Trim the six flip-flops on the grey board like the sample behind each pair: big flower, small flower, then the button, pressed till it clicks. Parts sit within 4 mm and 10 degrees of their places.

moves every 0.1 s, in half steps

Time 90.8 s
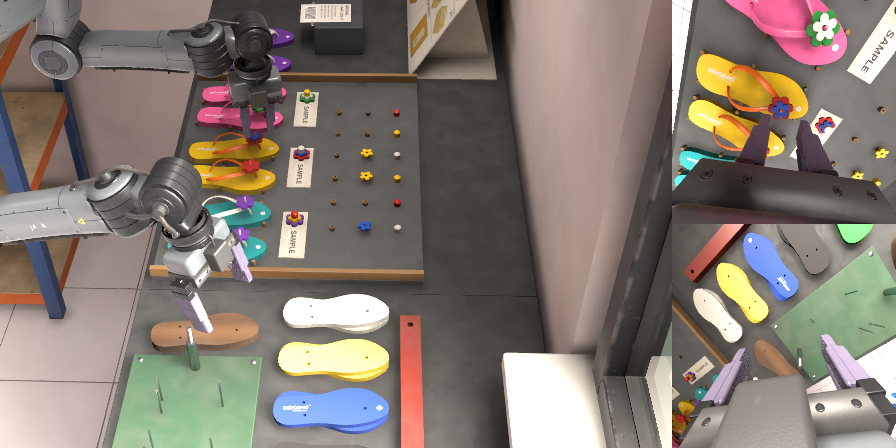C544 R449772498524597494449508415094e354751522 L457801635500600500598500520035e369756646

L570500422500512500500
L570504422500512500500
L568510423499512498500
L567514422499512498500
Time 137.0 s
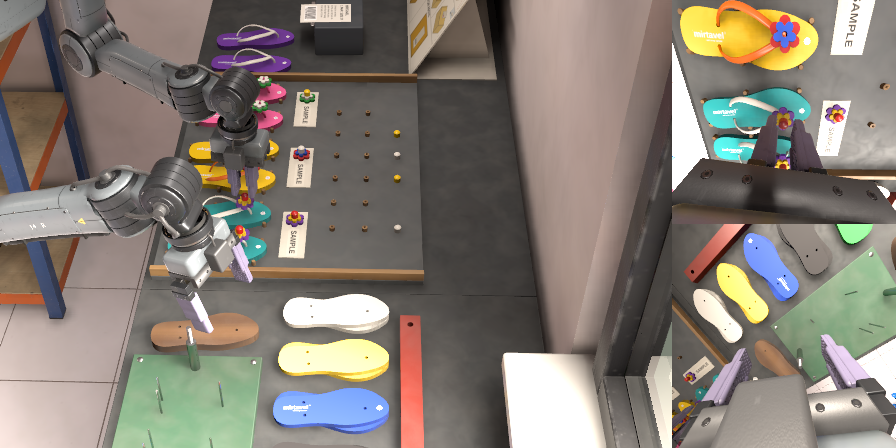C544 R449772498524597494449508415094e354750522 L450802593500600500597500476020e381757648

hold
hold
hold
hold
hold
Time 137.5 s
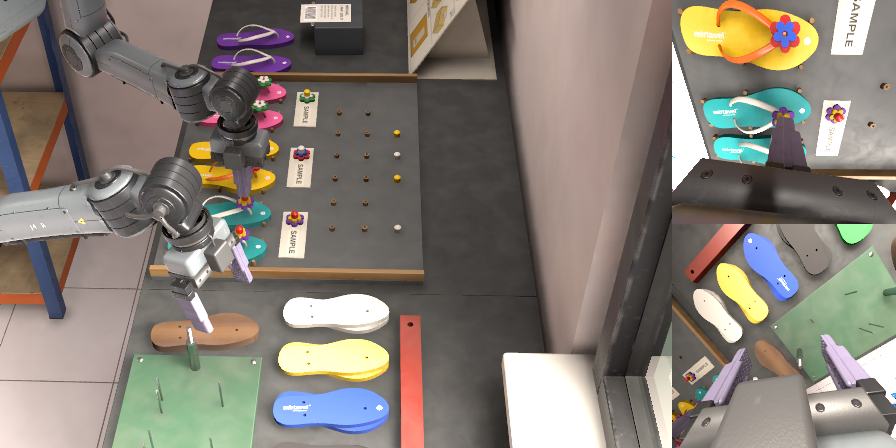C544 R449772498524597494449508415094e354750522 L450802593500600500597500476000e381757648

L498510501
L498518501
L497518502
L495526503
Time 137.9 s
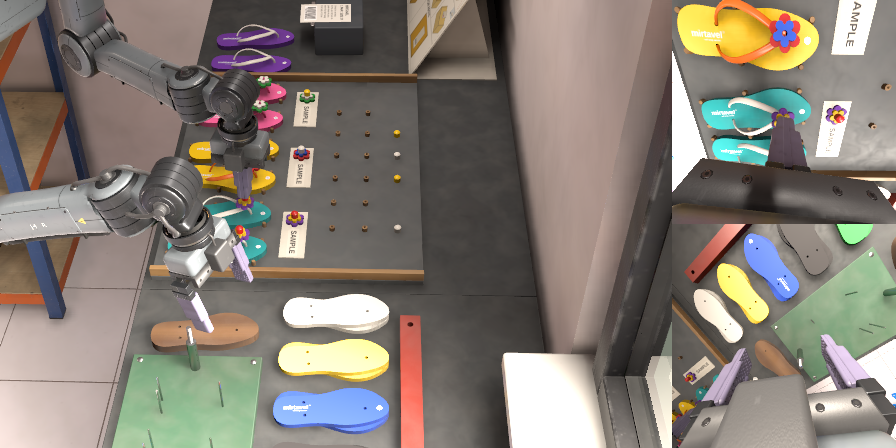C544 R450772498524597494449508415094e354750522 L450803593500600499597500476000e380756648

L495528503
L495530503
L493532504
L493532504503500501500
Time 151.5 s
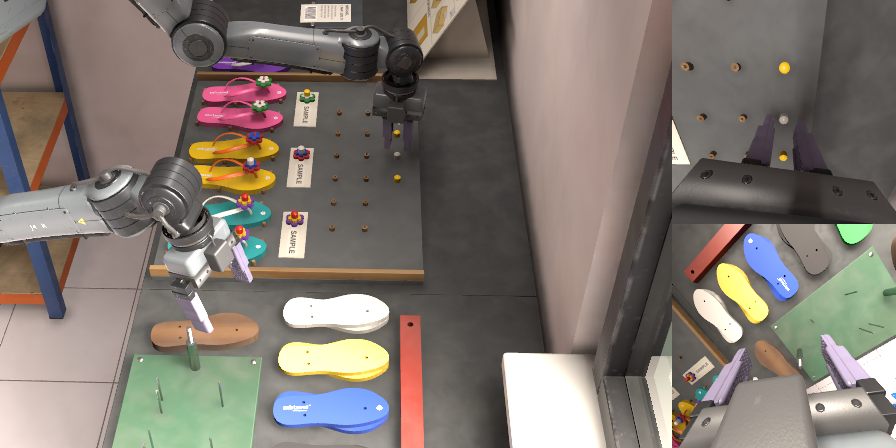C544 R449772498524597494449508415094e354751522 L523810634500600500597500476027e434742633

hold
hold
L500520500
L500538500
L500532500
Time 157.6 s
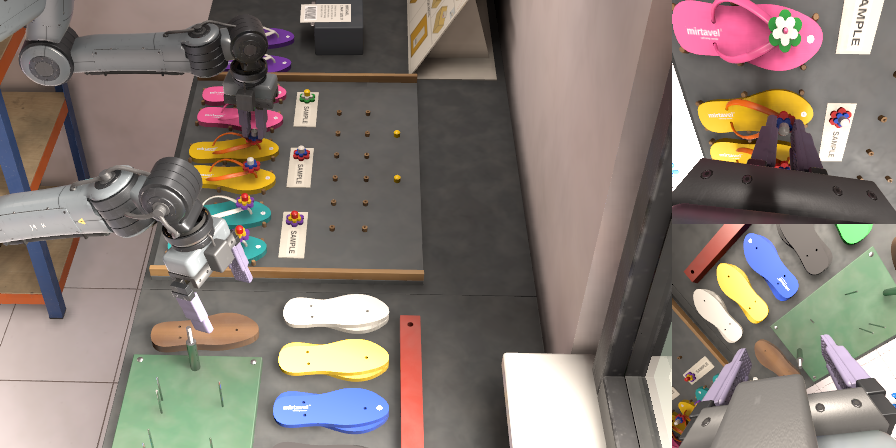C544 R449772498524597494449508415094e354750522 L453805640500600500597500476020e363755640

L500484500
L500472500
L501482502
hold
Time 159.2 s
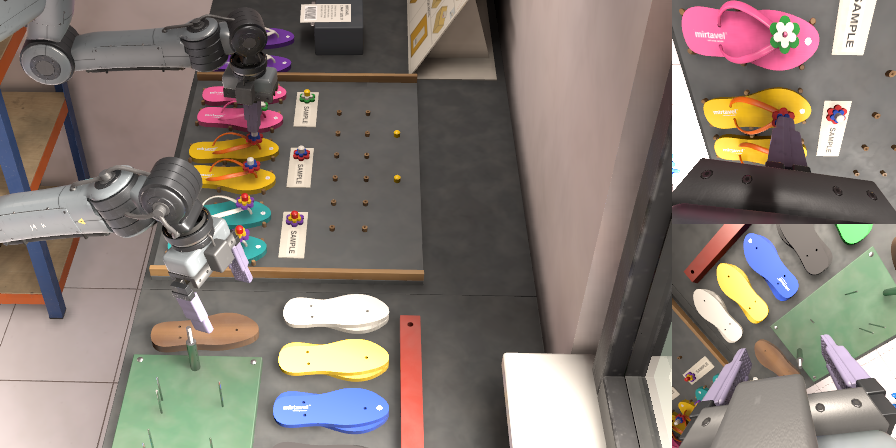C544 R449772498524597494449508415094e354750522 L453802640500600500597500476000e363755641

L497518499
L497520499
L495526499
L495528499
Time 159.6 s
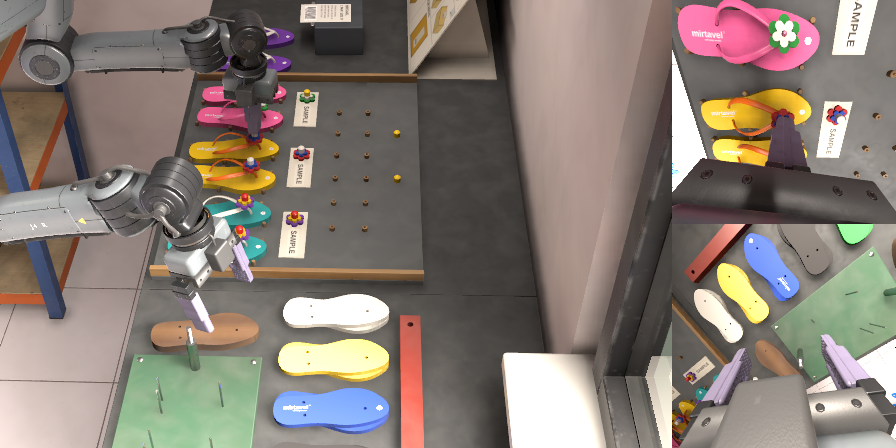C544 R450772498524597494449508415094e354750522 L453803640500600500597500476000e363755640

L493530500
L493532500
hold
hold
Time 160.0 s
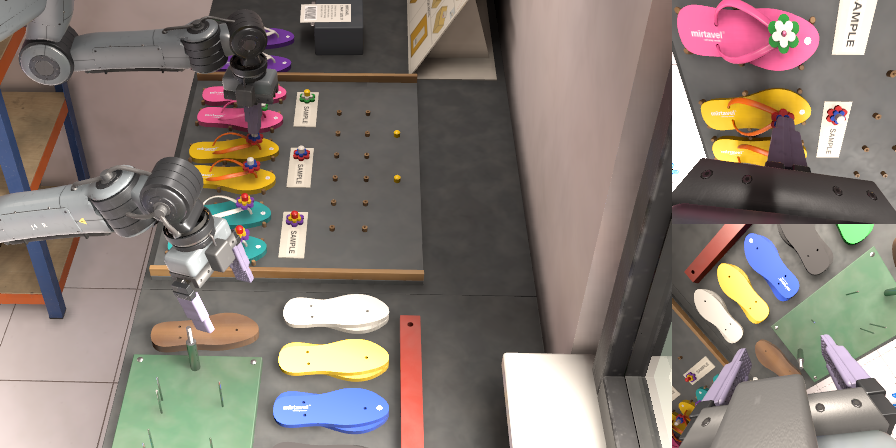C544 R450772498524597494449508415094e354750522 L453803640500600500597500476000e363755640

L495518499
L497504499
L499494498
L503486498
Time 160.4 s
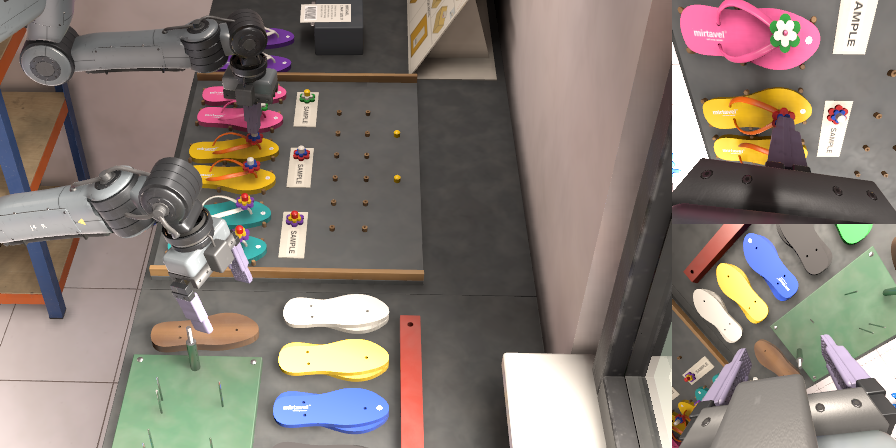C544 R449772498524597494449508415094e354751522 L453802640500600500597500476000e363755641

L517482494
L537486487499500498527
L562494479
L581500472500500500500
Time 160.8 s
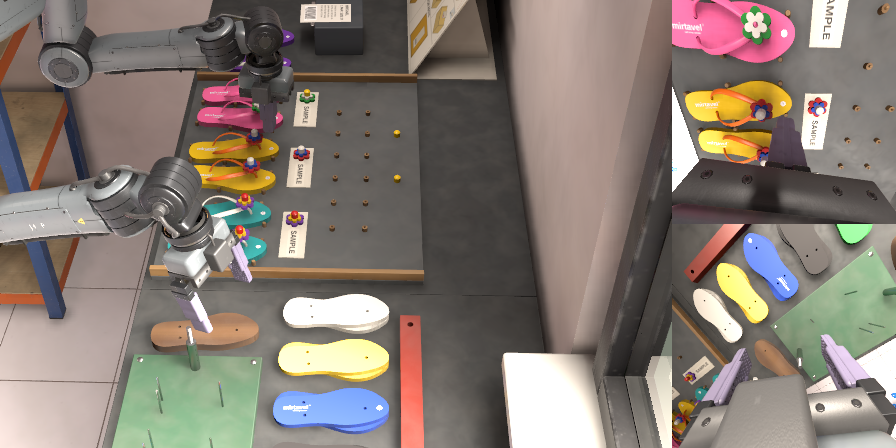C544 R449772498524597494449508415094e354751522 L463800637500600500597500476000e372757641

L589504469
L589510469
L588516467
L588518467
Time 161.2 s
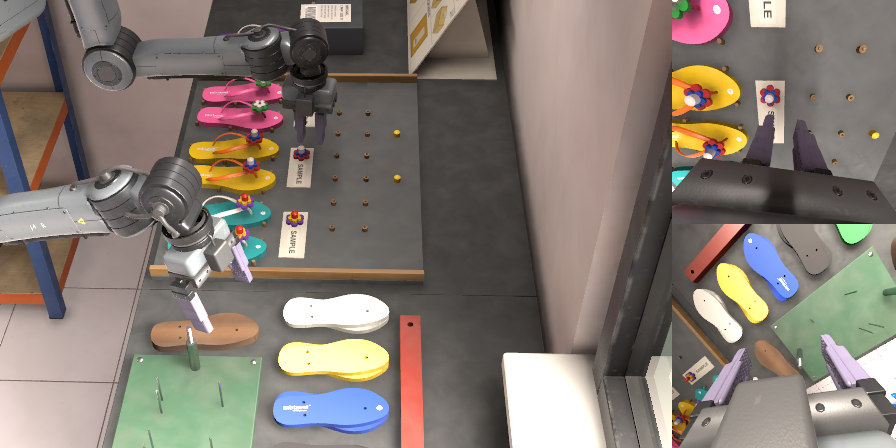C544 R449772498524597494449508415094e354751522 L483802630500600500597500476027e392757638

L588520467
L589522469
L588522467
L586522468
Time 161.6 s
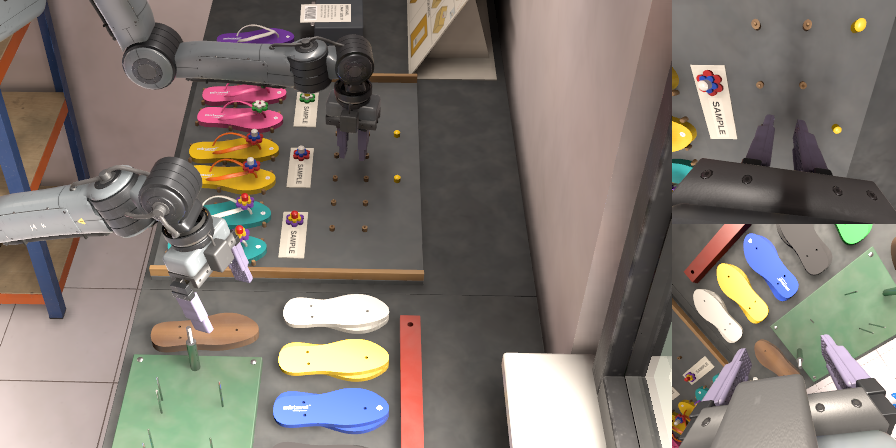C544 R449772498524597494449508415094e354750522 L503807623500600500597500476027e411753633

L586518468
L586514471
L567508475
L546502484
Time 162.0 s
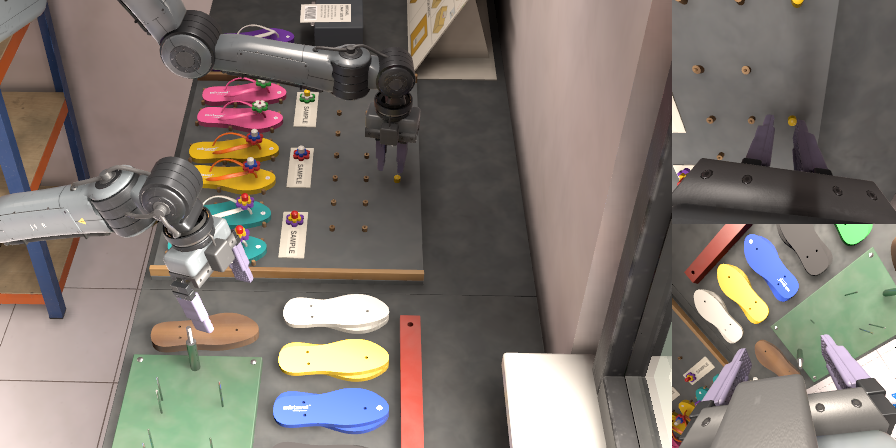C544 R450772498524597494449508415094e354750522 L520810617500600500597500476027e430745628

L521502492
L508500498
hold
hold
hold
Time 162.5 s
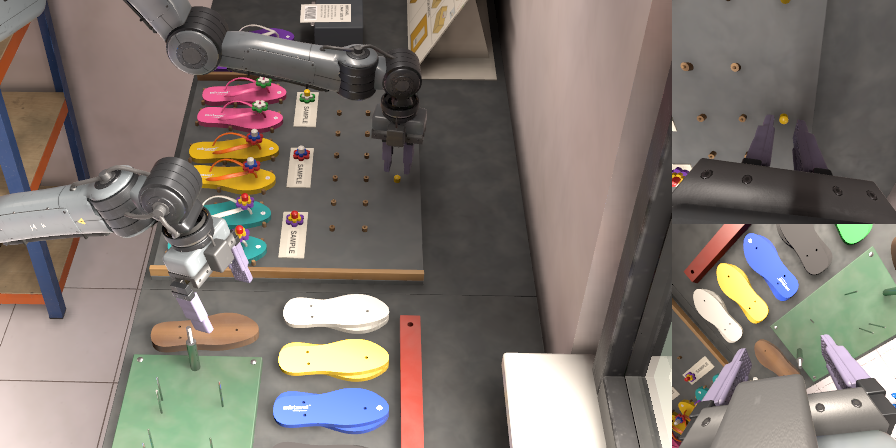C544 R449772498524597494449508415094e354750522 L522810616500600500597500476027e433742627

L500522500
L500540500
L500532500e508492490
L500516500e505494490
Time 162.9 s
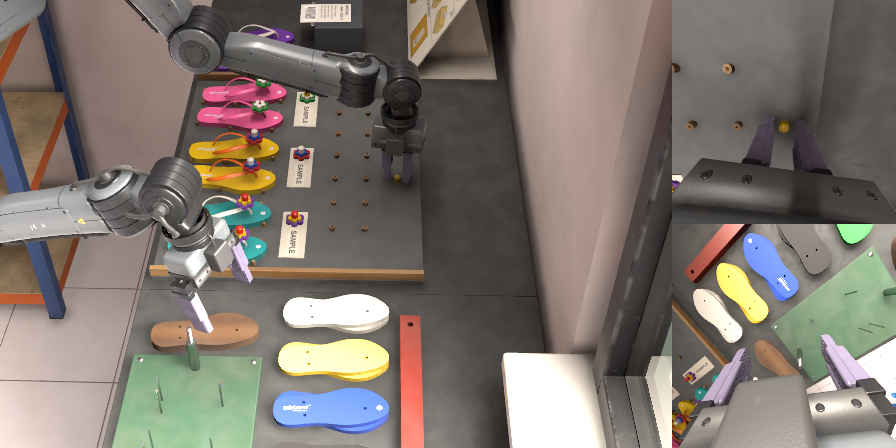C544 R449772498524597494449508415094e354750522 L522816616500600500597500476027e434741626

Le502498496
L500502500
hold
L500500500500500500473
hold
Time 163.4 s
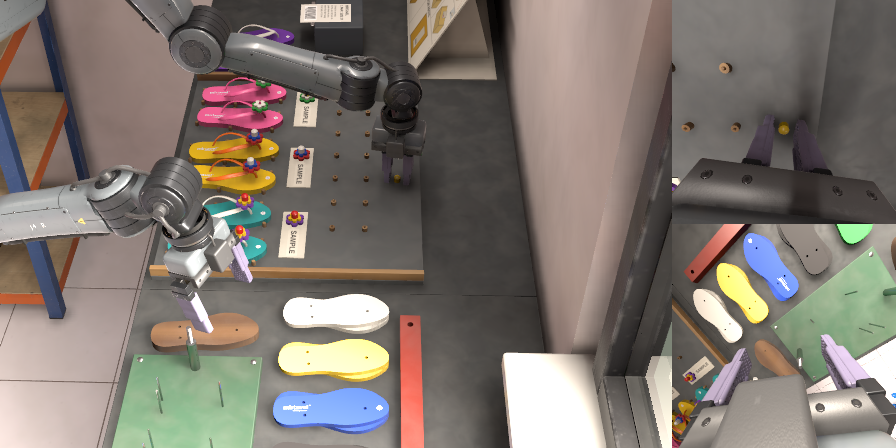C544 R449772498524597494449508415094e354750522 L522817616500600500597500476027e435741626

hold
hold
hold
hold
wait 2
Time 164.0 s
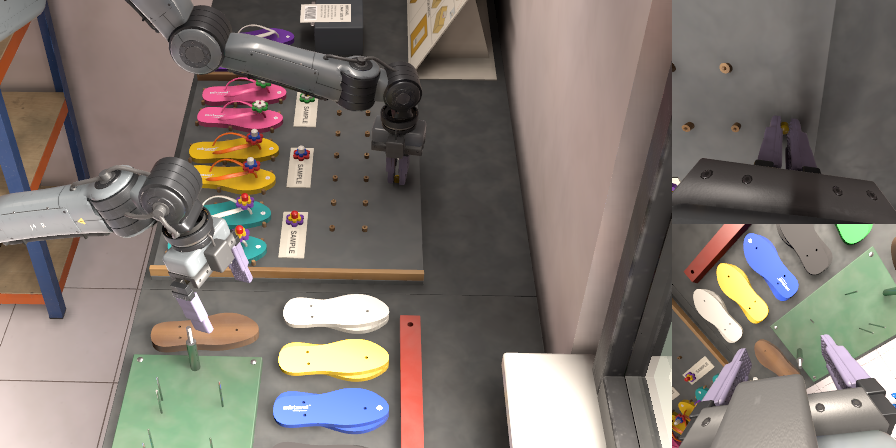C544 R449772498524597494449508415094e354750522 L522817616500600500597500476011e435741626

L500488500
L499476503
L487472510
L471468522
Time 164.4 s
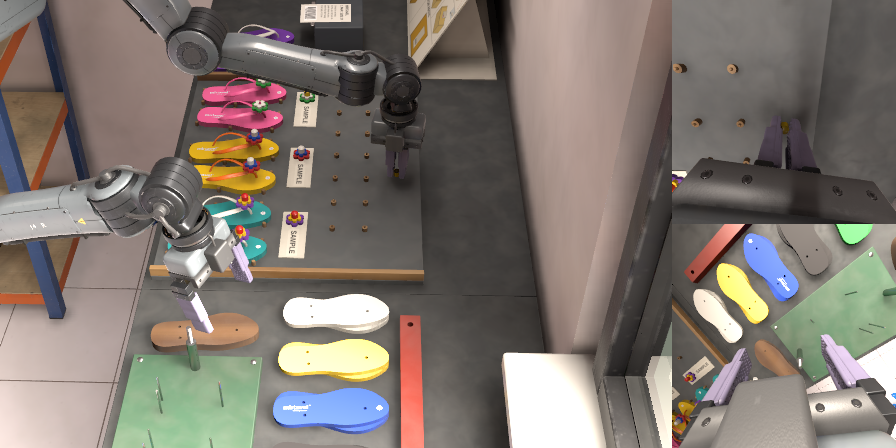C544 R449772498524597494449508415094e354750522 L521812617500600500597500476011e432743627

L450458537
L434448550
L429454553
L429468553
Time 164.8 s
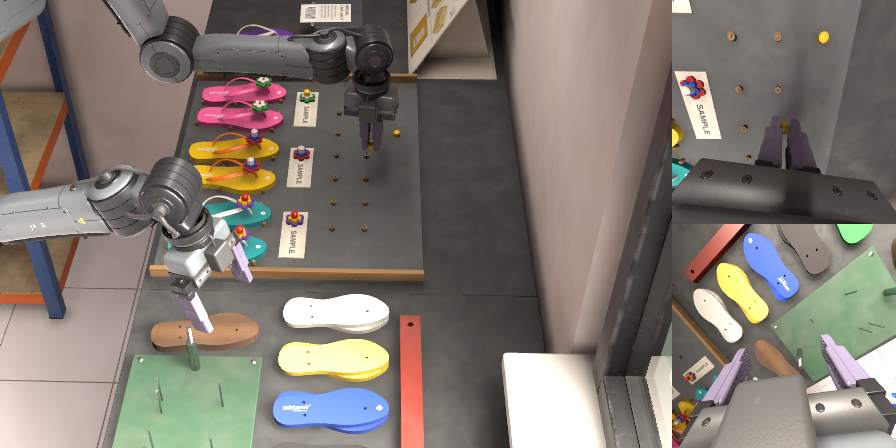C544 R449772498524597494449508415094e354750522 L508802627501600500597499476011e418751634

L429484553
L429496553
L429500553
L432500553
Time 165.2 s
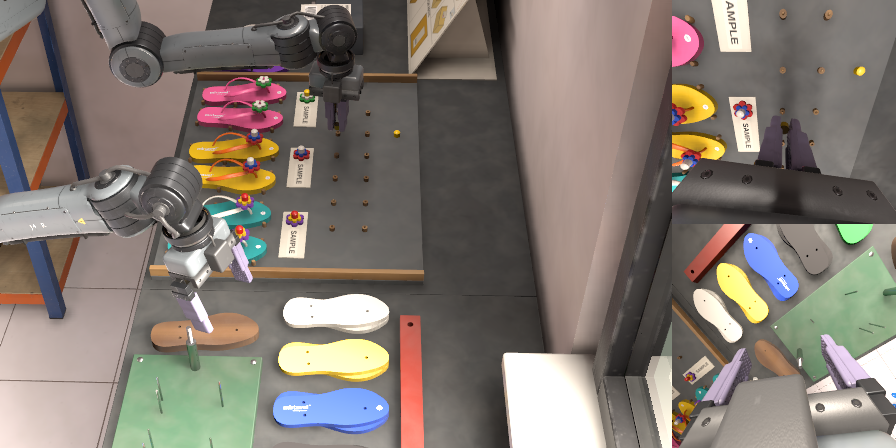C544 R449772498524597494449508415094e354750522 L492800639501600500597499476011e402756638

L431502552
L431502552e436508514
L429502553
L430500554
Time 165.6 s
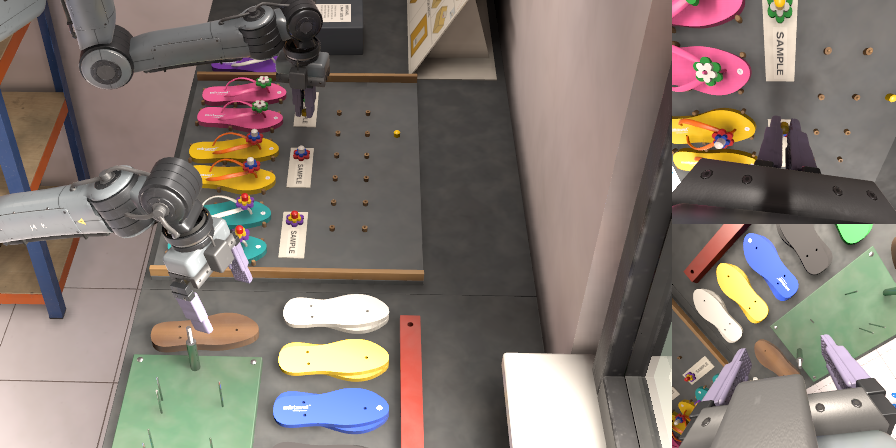C544 R449772498524597494449508415094e354750522 L476800650500600500597499476011e387758640

L432500553
L432502551
L439502546
L449504538
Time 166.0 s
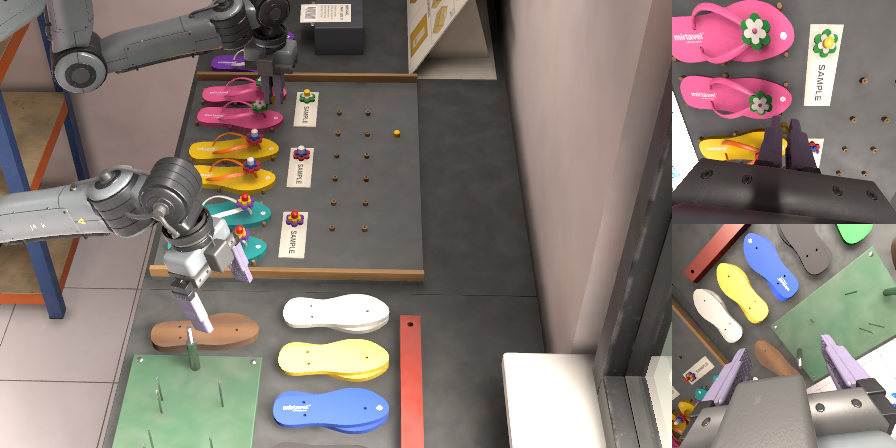C544 R449772498524597494449508415094e354750522 L461800662500600500597500476011e375757637

L465508526
L477510516
L487506510
L494502506
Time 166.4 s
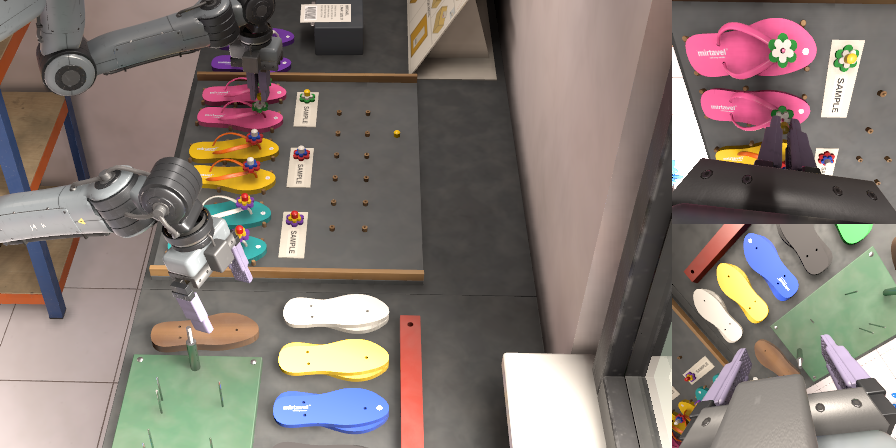C544 R449772498524597494449508415094e354750522 L455802666500600500597500476011e371757634

hold
hold
hold
L500506500
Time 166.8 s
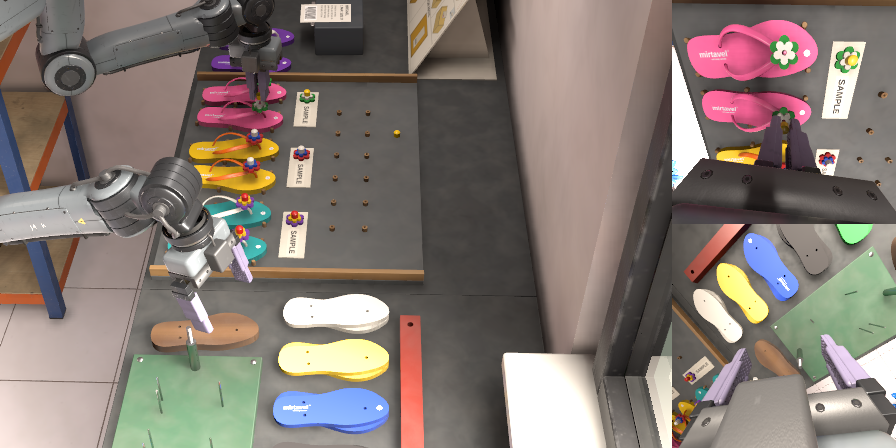C544 R449772498524597494449508415094e354750522 L455802666500600500597500476011e371757634

L500510500
L499512498
L500512500
L500510500
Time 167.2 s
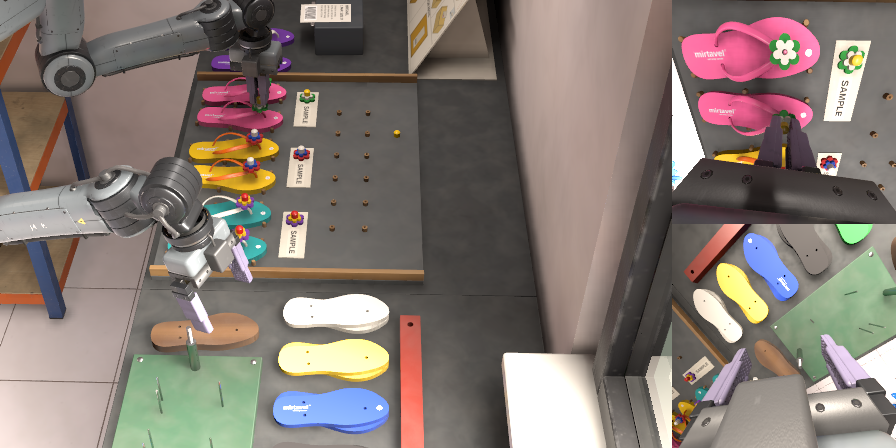C544 R449772498524597494449508415094e354750522 L455804666500600500597500476011e371757634

L502506499
L502504499
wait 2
L499504498500500500510
L499504498500500500509
hold
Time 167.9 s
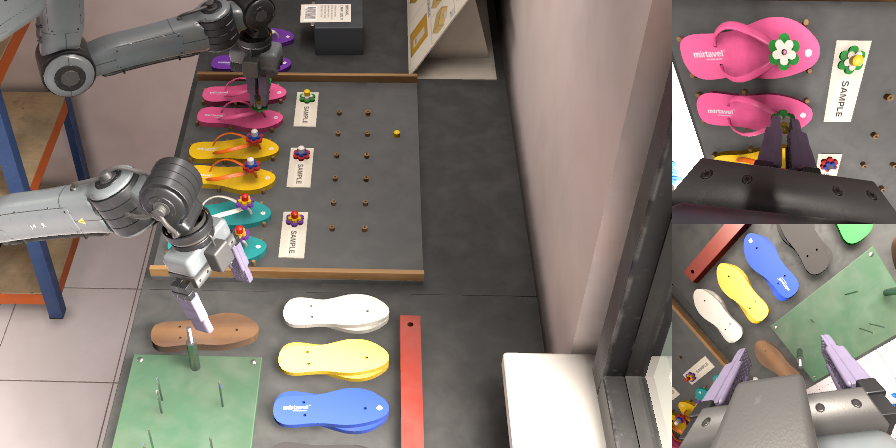C544 R449772498524597494449508415094e354750522 L455805666500600500597500476011e371757634

hold
hold
hold
hold
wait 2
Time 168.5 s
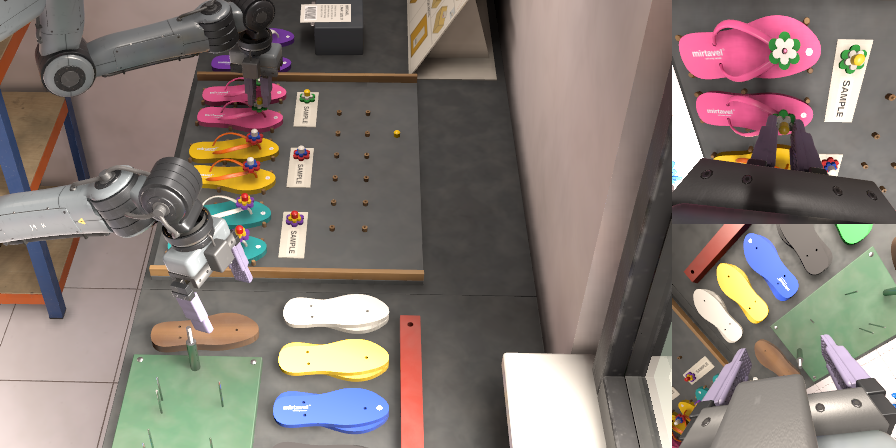C544 R449772498524597494449508415094e354750522 L455805666500600500597500476020e371757633

L501484502
L501472502
L501482502
hold
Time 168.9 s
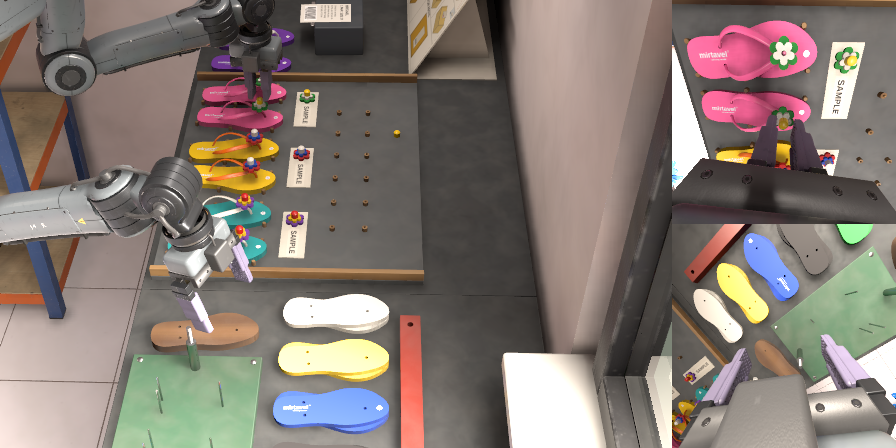C544 R449772498524597494449508415094e354750522 L455802666500600500597500476020e371757634

hold
L500500500500500500480
hold
hold
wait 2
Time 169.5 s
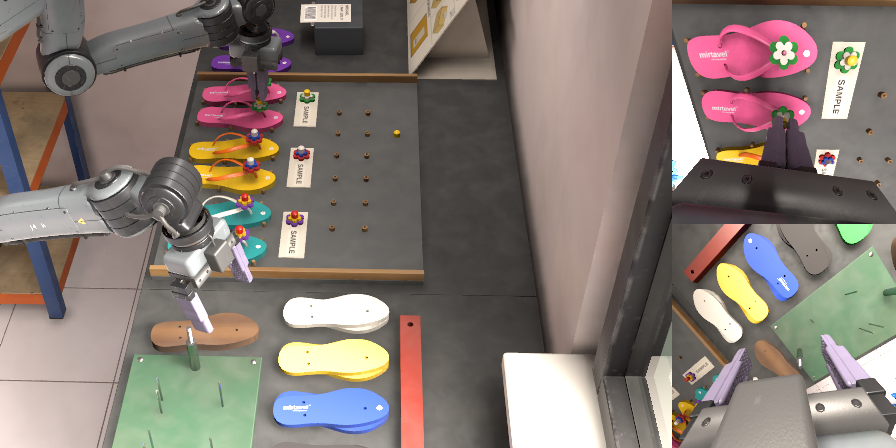C544 R449772498524597494449508415094e354750522 L455802666500600500597500476000e371757634

hold
hold
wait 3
L500508500
L499518498
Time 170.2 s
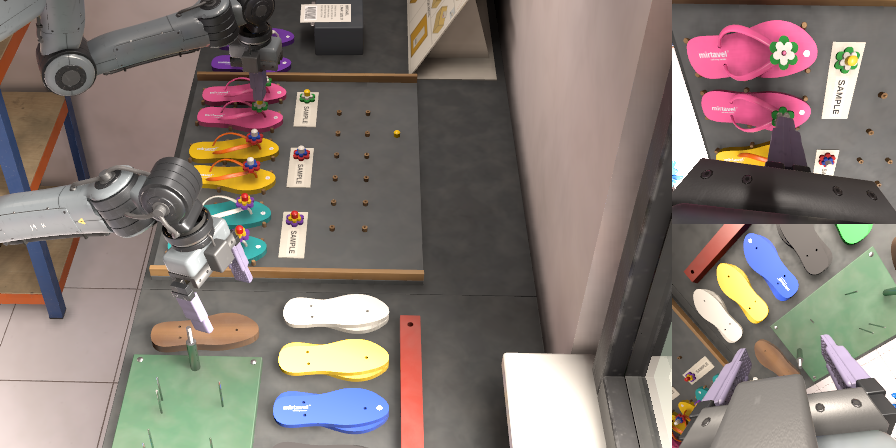C544 R449772498524597494449508415094e354750522 L455802666500600500597500476000e371757634

L497520499
L495526499
L493528497
L493532497
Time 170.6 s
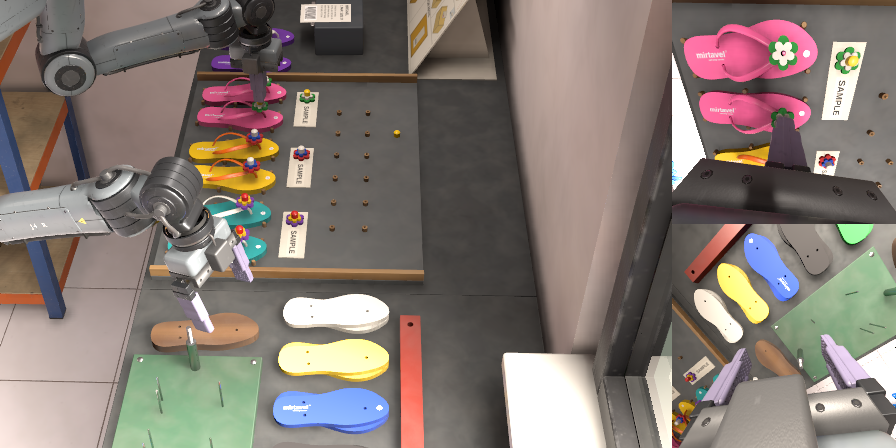C544 R450772498524597494449508415094e354750522 L455803666501600500597499476000e371756633

hold
hold
L496518498
L497506499
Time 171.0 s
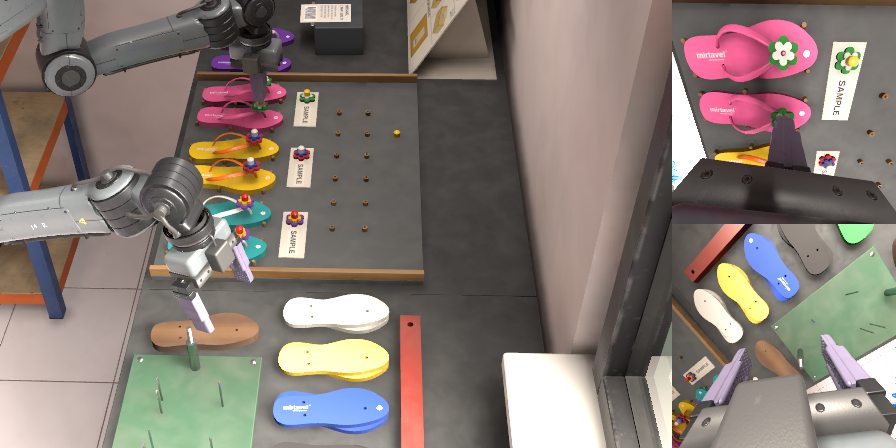C544 R450772498524597494449508415094e354751522 L455803666500600500597500476000e371757634

L499494498
L503486498e502500511
L518484496e513500518
L536486494500500500527
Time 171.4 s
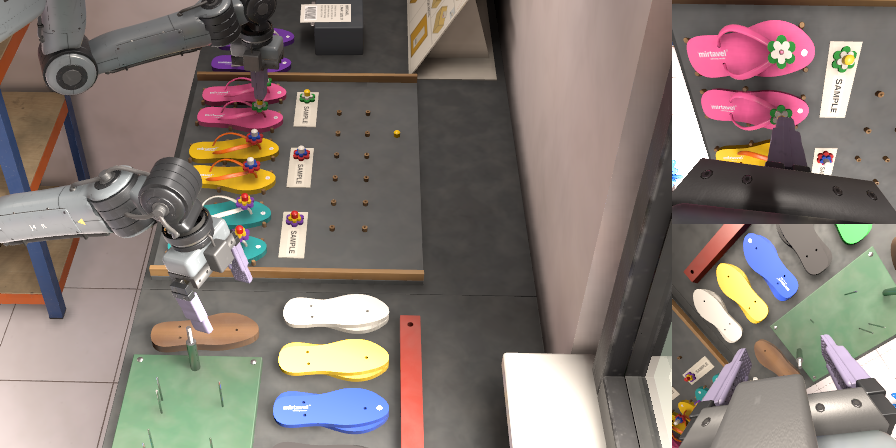C544 R449772498524597494449508415094e354751522 L456800666500600500597500476000e372757636

L562492486
L580500482
L589506481
L591510480
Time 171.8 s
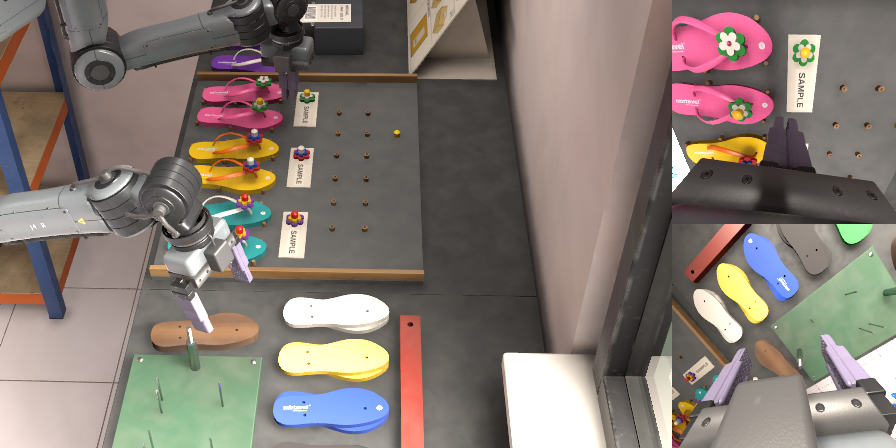C544 R449772498524597494449508415094e354750522 L473800662500600500597500476012e387758640

L588514479
L588518479
L588522479
L591524480
